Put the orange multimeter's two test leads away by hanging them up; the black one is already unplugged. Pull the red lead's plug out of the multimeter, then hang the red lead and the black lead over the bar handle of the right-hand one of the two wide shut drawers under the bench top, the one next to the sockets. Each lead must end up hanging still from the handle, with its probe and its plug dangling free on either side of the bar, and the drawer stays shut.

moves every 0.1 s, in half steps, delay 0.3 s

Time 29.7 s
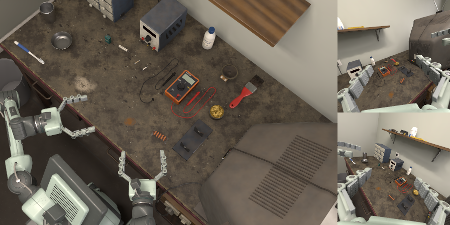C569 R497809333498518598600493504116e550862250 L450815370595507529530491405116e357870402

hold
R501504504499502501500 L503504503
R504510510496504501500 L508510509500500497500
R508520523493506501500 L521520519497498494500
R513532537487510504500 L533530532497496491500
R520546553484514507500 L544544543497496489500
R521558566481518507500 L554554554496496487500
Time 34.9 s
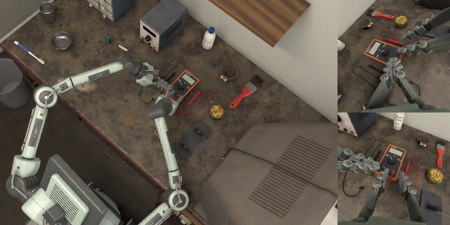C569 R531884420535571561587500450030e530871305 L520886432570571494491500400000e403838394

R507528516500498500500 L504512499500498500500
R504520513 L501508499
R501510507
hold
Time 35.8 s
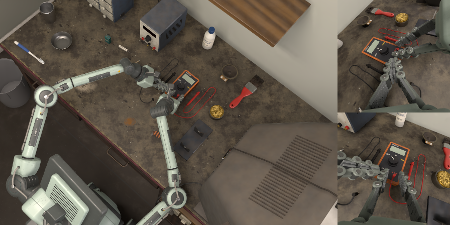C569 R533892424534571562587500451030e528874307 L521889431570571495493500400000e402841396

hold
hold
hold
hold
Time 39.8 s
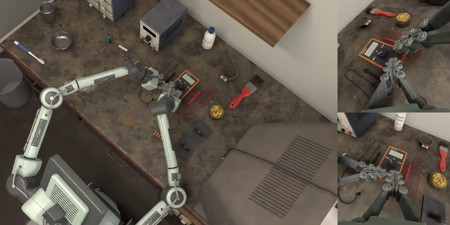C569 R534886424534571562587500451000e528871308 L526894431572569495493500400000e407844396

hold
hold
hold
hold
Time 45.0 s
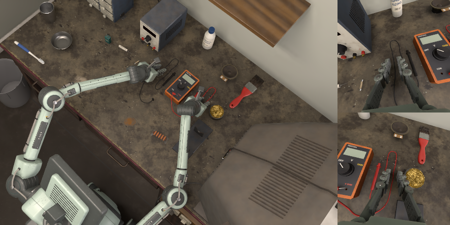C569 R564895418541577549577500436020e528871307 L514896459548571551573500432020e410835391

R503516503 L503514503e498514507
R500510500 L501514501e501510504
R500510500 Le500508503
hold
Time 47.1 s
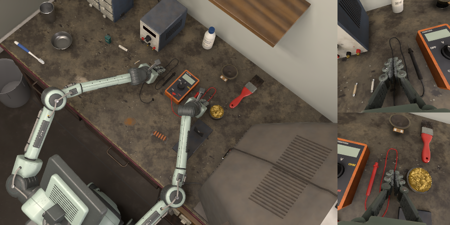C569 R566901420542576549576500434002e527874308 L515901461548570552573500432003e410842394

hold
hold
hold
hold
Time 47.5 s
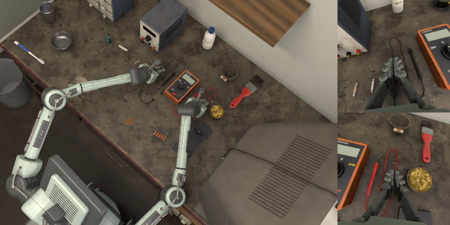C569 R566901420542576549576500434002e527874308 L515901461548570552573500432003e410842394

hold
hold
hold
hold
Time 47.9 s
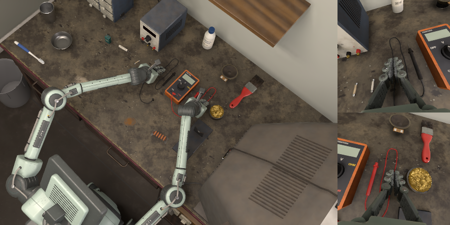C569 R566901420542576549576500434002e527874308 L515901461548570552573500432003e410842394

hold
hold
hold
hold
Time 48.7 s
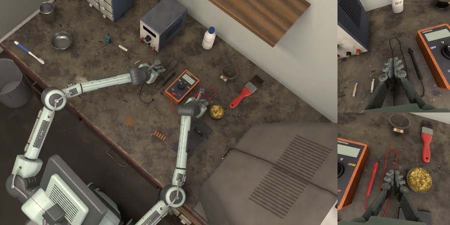C569 R566901420542576549576500434002e527874308 L515901461548570552573500432003e410842394

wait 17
L500510500
R500498500 L500502497
R500486500 L500488497e494502503
R497464497 L497464494e484504507
R493444493 L492440491e476498507
R482432487501500499500 L486428480e470482501
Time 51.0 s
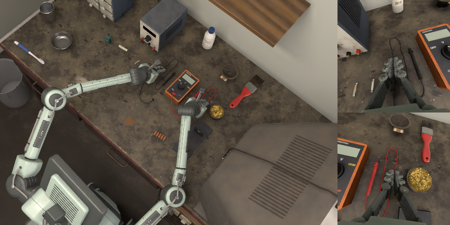C569 R566901420542577549576500434002e527874308 L515901461548570552573500432003e410842394

R475428480503500497500 L479420470501500499500e465462492
R467422474504498496500 L474412461e459452486
R461416468504498496500 L471408458501500499500e459450484
R458414468503498497500 L471408456
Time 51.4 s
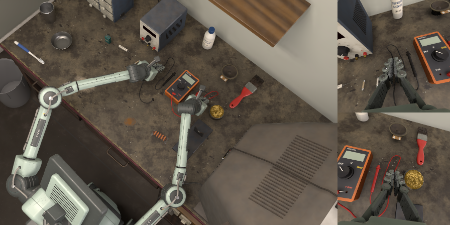C569 R565892419542577549576500434002e528869308 L514892459548571552573500432003e405841395

R457414469503496497500 L468408455
R458414468506496497500 L470408457501500499500
R458412468506498497500 L471406456
R458412468503498497500 L473404457501500499500
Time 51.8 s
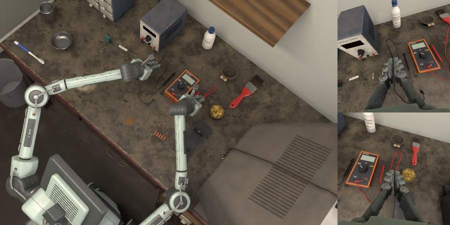C569 R557875413544573552576500435002e531862302 L508873451549569553573500432003e396830391

R458412471503498497500 L473404460
R462412472504498496500 L475408463501500499500e484464471
R465414475504498496500 L479412467e488466470
R469418477506498497500 L481416471501500499500
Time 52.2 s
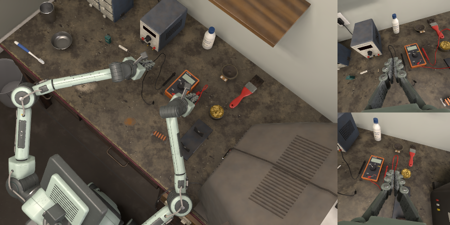C569 R547855406545570555578500437002e532854299 L501852441550568553573500432003e388822387

R471422478504498496500 L482418473501500499500
R474422478504498496500 L484416474503500497500
R475422480506498497500 L484416474
R476422481506498497500 L482414476503500497500
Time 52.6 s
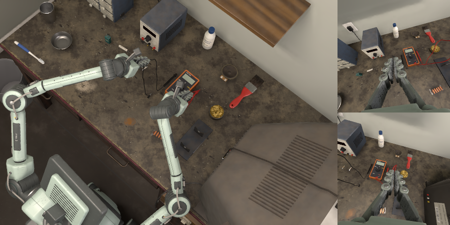C569 R538834399546567559579500438002e529844298 L495830433551567554573500432003e385815381

R478420483504500496500 L485416476
R475420482506500494500 L484414477503500497500
R475420482506498494500 L484416477
R478420483504498496500 L485414476503498497500
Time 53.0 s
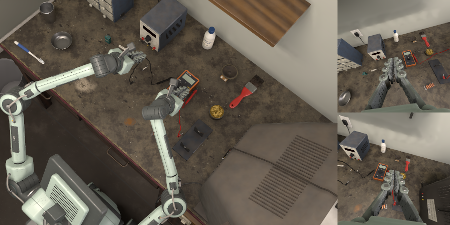C569 R533817395546563562580500440002e524835296 L491811427552565555573500432002e385810376

R478420483506498497500 L486416477504498499500e526474458
R478420483507498496500 L485422478504500499500e529476458
R478420483506498494500 L486432480503500497500
R478428485506498494500 L490450487
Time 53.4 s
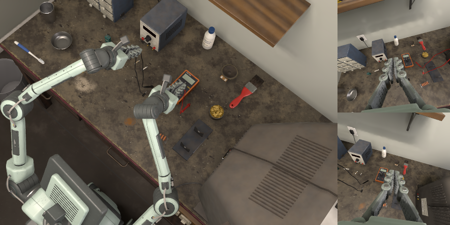C569 R527799391548560564580500440001e516824296 L488792422553563556573500432002e390805369

R482438487506500497500 L496470493
R490456490504500499500 L500488497
R492472494503500497500
hold
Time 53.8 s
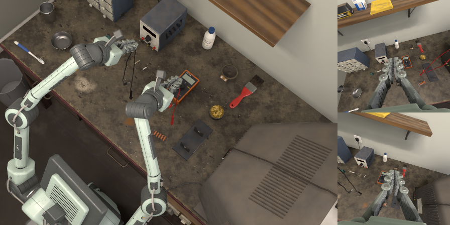C569 R522782387548556567581500442002e506815295 L484777418554562557573500432002e397801361

L500500500501500499500
R500500500
hold
hold
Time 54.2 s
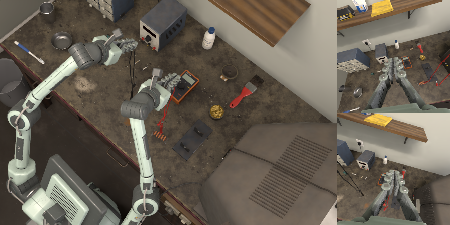C569 R520775386549554569581500442002e500811294 L484776417554562558573500432002e398801360

hold
hold
hold
hold
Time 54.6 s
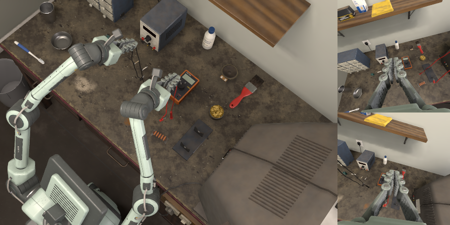C569 R520775386549554569581500442002e500811294 L484776417554561558573500432002e397801361

hold
hold
hold
hold
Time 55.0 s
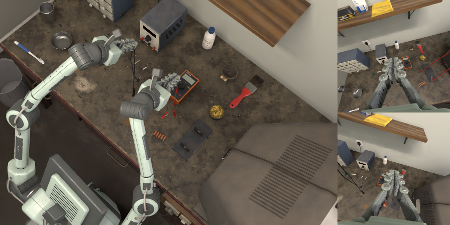C569 R520775386549554569581500442002e501811294 L484776417554561558573500432002e397801361

hold
hold
hold
hold
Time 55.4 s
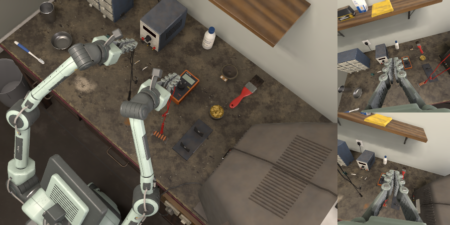C569 R520775386549554569581500442002e501811294 L484776417554561558573500432002e397801361

hold
hold
hold
hold
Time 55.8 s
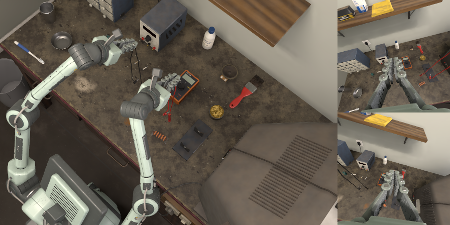C569 R520775386549554569581500442001e501811294 L484776417554561558573500432002e397801361

hold
hold
hold
R497500497500498500500
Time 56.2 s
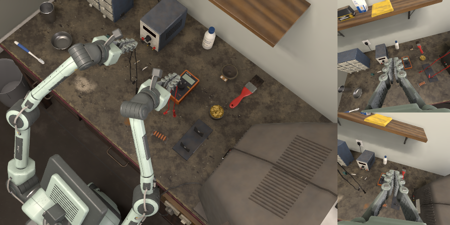C569 R520775386549554569581500442001e501811294 L484776417554561558573500432002e397801361

R490500493500494500500
R481502485499488501500
R471504481496484501500
R464504477496480501500
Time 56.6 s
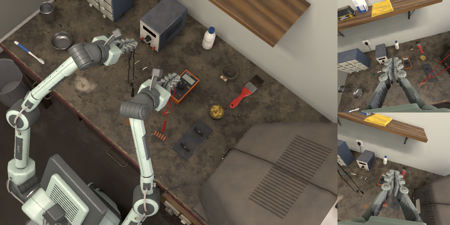C569 R520775386549554569581500442001e501811294 L484776417554561558573500432002e397801361

R457504472496476501500
R451504466496474501500e527512491
R444506462496474501500e524512493
R433506456496474501500e519508488
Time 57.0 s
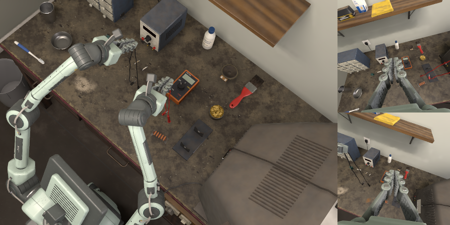C569 R514776382540555573588499452001e506812291 L484776417554561558573500432002e397801361

R426504449494474503500e516494471
R418504443494474503500e514482454
R414504439494476503500e510478446
R416504442497478503500e504480458 L500500500
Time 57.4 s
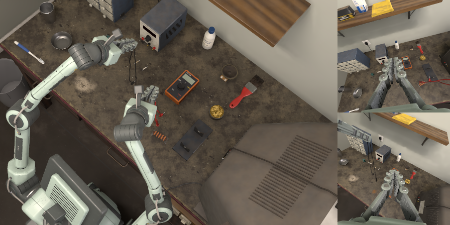C569 R501777374525557578595499470001e511814289 L484776417554561558573500432002e397801361

R422504447497480503500e499482465
R430504453496486501500e494484473
R440502458496492501500
R447508465499494501500
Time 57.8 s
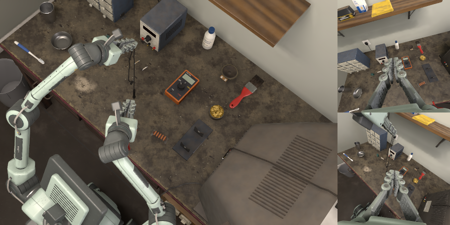C569 R483778361511559580599499487001e514811279 L484776417554561558573500432002e397801361

R455518471499496501500e502494482
R464536474496494501500e512498475
R471554478494492500500e523512484
R486564491494490500500e534526498
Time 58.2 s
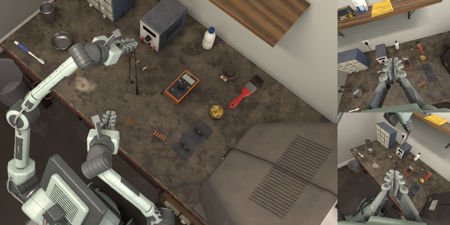C569 R471779353505561579600499494001e513808275 L484776417554561558573500432002e397801361

R500564506494488503500
R518550524494490503500
R534534542494492500500
R541522552496492498500
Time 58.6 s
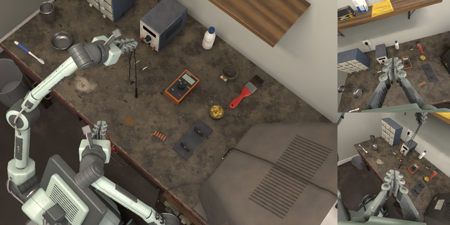C569 R463790348501563578600499500001e517810271 L484776417554561558573500432002e397801361

R546514553497492500500
R547512555497494500500
R547514555499494499500
R544512555500494500500
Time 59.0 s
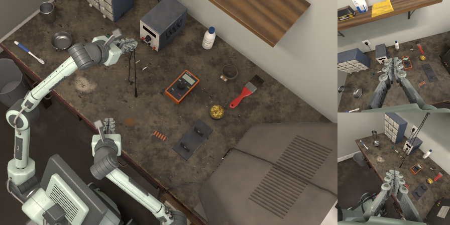C569 R468798354495565576600500506001e523817275 L484776417554561558573500432002e397800361

R546510553500494500500
R544512549499494499500
R536510543499496499500
R525508532500498500500
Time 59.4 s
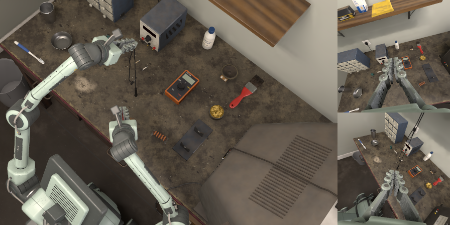C569 R480801368491567574599500512001e526822280 L484776417554561558573500432002e397800361

R515504519500498500500
R510500507
hold
R500500500
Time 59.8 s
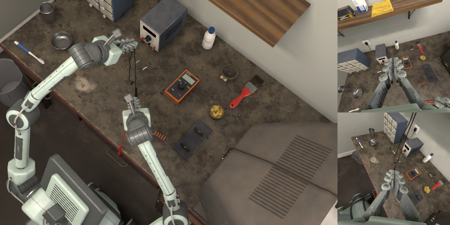C569 R488803377488568573599500516001e526825284 L484776417554561558573500432002e397800361

hold
hold
hold
hold
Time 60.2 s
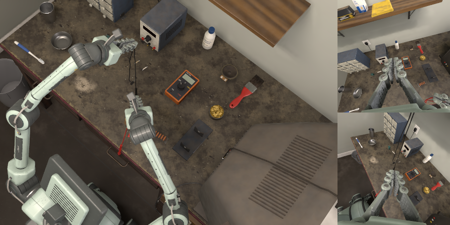C569 R489804378488568573599500516001e526825284 L484776417554561558573500432002e397800361

R497508497
R493520493500498500500
R493528490497498500500
R492534489497498500500
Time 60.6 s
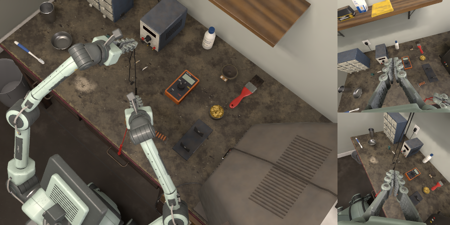C569 R489804378488568573599500516001e526825284 L484776417554561558573500432002e397800361

R489538488497496500500
R489538488497496500500
R489536488497498500500
R489536488496498498500
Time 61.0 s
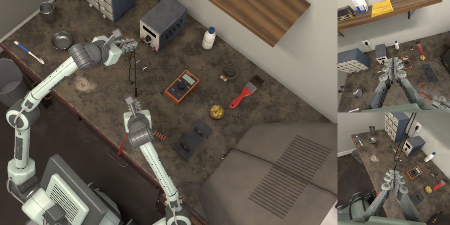C569 R488808376487568572599500517001e529828283 L484776417554561558573500432002e397800361

R486534483496496498500
R481528474497494500500
R470518460497492500500
R459510445497492500500
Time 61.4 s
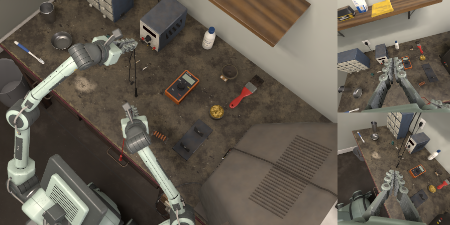C569 R485817374486569571598500519001e532833282 L484776417554561558573500432002e397800361

R450506437496490498500
R448504434496490498500
R448506434497488500500
R448508434497488500500
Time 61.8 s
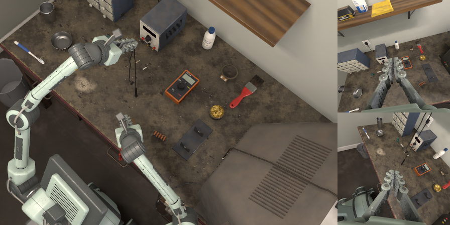C569 R478822365483571568597500524001e535834278 L485776417554561558573500432002e397800361

R450514437494488500500
R455524441494488500500
R467548457496488498500
R481572474494488497500
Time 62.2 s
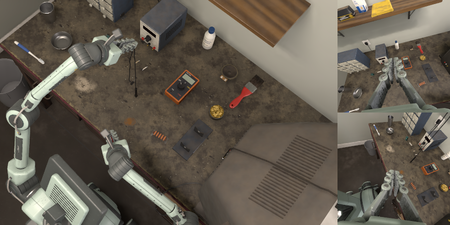C569 R466824351478572566595499532001e535833275 L485776417554561558573500432002e397800361

R490592490493488498500
R499604499493488498500
R501606501493486498500e526560495
R501604501494486497500
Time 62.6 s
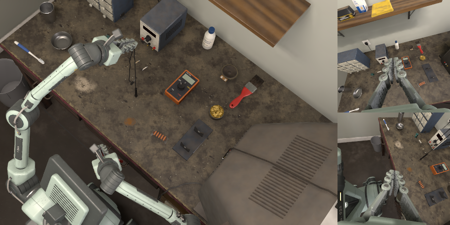C569 R459834341474575561592499540001e538837273 L484776417554561558573500432002e397800361

R500592500494490497500
R500574500496492498500
R500550500496494498500
R500530500
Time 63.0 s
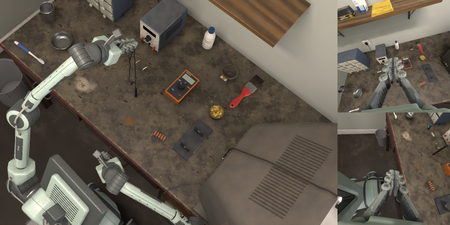C569 R459857341470578555587499549001e544850272 L484776417554561558573500432002e397801361

R500514500
R500504500500500500500
hold
hold
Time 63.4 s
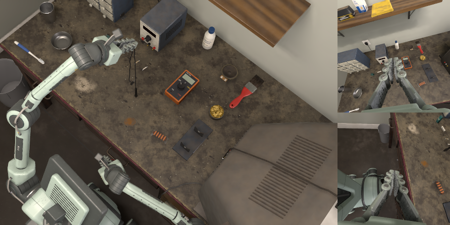C569 R458869341468579552585500553001e546857272 L484776417554561558573500432002e397801361

hold
hold
hold
R501508501
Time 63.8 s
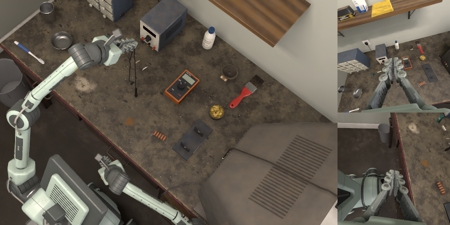C569 R458870341468579552585500553001e546857272 L484776417554561558573500432002e397801361

R503520503
R504538504499500499500
R507554507
R508572511499502499500
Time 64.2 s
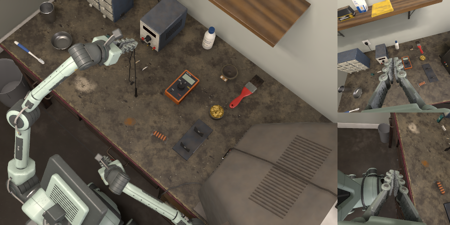C569 R458870341468579552585500553001e546858272 L484776417554561558573500432002e397801361

R508584511
R510586513497502500500
R511586512497504500500
R511588512
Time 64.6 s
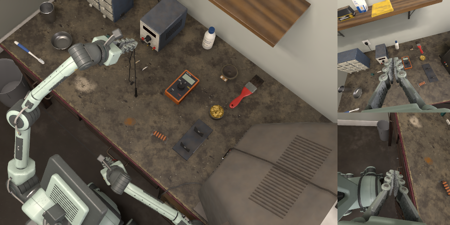C569 R460882343469580551585500552001e547864271 L484776417554561558573500432002e397801361

R511586512499502499500e502540487
R510576510497502497500e502536493
R507560507e500532494
R506542506e500520494
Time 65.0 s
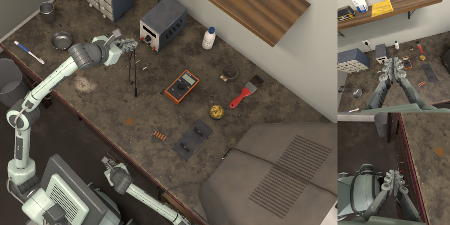C569 R462899345470581551586500551001e549876269 L484776417554561558573500432002e397801361

R503524503500502500527e500514497
R500512500e499508501
hold
hold
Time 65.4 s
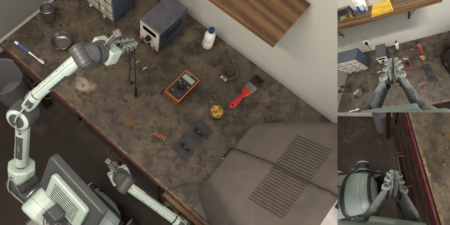C569 R464915348471582550587500550001e549882268 L485776417554561558573500432002e397800361

R500500500
hold
hold
hold
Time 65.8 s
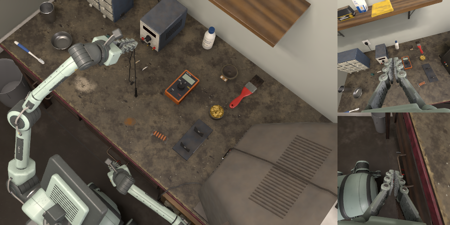C569 R464917348472582550587500549003e549883268 L484776417554561558573500432002e398801360

hold
hold
hold
R499492496 L499500496500502500500
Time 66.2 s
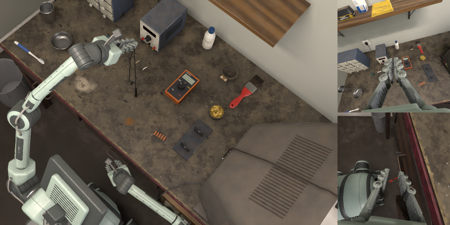C569 R464917348472582550587500549028e549883268 L484776417554561558573500432002e398801360

R495482491 L497502491499504501500
R489468483 L492502483499508501500
R485456476 L489504474499512501500
R486446471 L484506466500518503500
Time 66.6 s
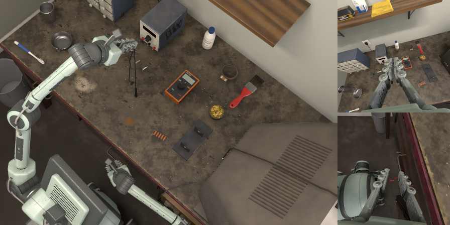C569 R464916347472582550587500549028e549883268 L484776417554561557573500431002e397801360

R496444470501498501500 L484506457500522503500
R522444468504496502500 L481508452497522503500
R546444464507496504500 L479508446496522504500
R563442462508494506500 L473508437497524503500
